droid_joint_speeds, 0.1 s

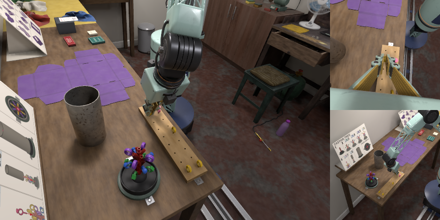R joints 34 41 104 -16 57 158, 524 -428 55, -42 0 -91, 0 100 0, 6. Torso joints 33. Base. Camera 1030 -699 579, -61 42 -67, 49 87 8

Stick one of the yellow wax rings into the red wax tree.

[0.00, -0.09, -0.04, 0.02, 0.12, -0.04, 1.00, 0.000, 0.000, 0.000, 0.00]
